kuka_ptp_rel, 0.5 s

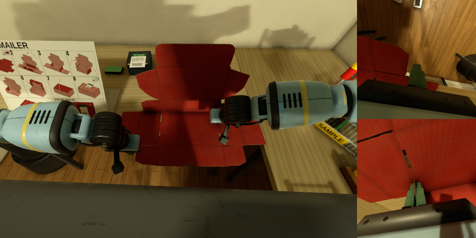R joints 111 34 -117 109 -131 62 -89, 522 -153 818, 44 0 -90, -1 100 0, 2. L joints 95 48 -102 126 -122 77 -97, 376 191 803, 12 0 -99, 0 100 0, 0. Torso joints 435. Base. Head 2 56. Camera 168 3 1334, 57 2 -82, 4 -100 0

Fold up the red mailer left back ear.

R: PTP_REL {A1 0.62, A2 0.65, A3 0.12, A4 0.77, A5 0.39, A6 0.25, A7 -0.28}
R: GRIP(0.0)
L: PTP_REL {A1 -0.28, A2 -2.04, A3 0.30, A4 -0.54, A5 -0.11, A6 0.76, A7 1.33}
